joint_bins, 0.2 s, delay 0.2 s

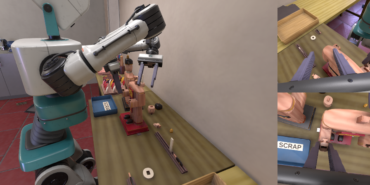R joints 121 15 -102 122 -76 77 117, 332 -26 198, 20 -5 -98, -24 -97 0, 26. L joints 92 -9 -79 42 -50 96 -82, 411 -162 262, -56 -47 -68, -65 76 1, 57. Torso joints 337. Base. Camera -1 -704 518, 52 75 -41, 83 -56 1

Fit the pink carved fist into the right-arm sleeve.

125 127 125 129 123 125 130 0 128 128 128 128 128 128 128 113 128 128 128 128
